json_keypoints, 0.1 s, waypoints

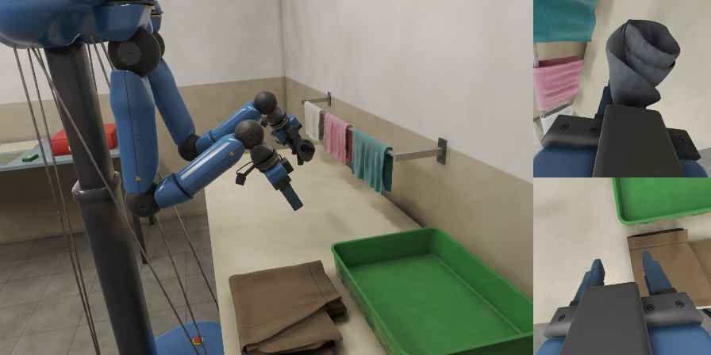R 426 -244 254, 47 0 -88, 0 -100 0, 60. L 548 78 291, 54 17 -82, -78 -25 -57, 18. Base. Camera 174 -1190 702, 18 92 -36, 97 -22 -7
{"right": {"points": [369.4, -243.4, 360.4, 425.8, -203.7, 254.2, 425.4, -284.1, 254.5]}, "left": {"points": [482.6, 57.7, 389.6, 533.3, 73.8, 280.3, 562.7, 83.1, 301.9]}, "base": [0.0, 0.0, 0.000]}

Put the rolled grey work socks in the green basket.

{"right": {"points": [369.7, -243.9, 360.8, 426.2, -203.7, 254.9, 425.5, -284.1, 254.5]}, "left": {"points": [482.8, 58.5, 389.2, 535.5, 75.1, 281.4, 561.0, 83.1, 300.0]}, "base": [-0.8, -16.2, 0.000]}
